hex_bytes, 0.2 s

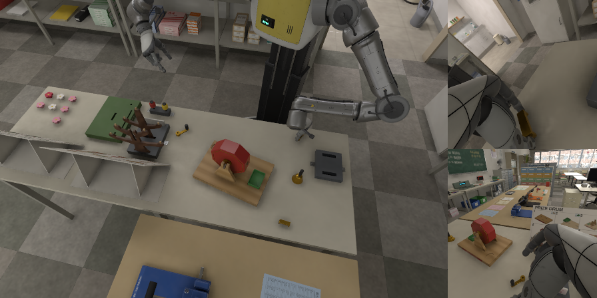R -255 711 917, 56 82 -11, -20 0 -98, 51, tips 11 5 134, 16 97 135, 7 47 80, -11 43 71. L 395 1021 742, 0 100 0, -66 0 -75, 27, tips 14 -20 134, 16 -79 136, 7 -47 80, -11 -44 71. Camera 1039, 0 84 54, 100 0 0

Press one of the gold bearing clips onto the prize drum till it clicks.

8008008008008008008328008008008008008008008008008008008008038007EF8028017F2E9782D66C76E83397575B8008007CB8008007D8
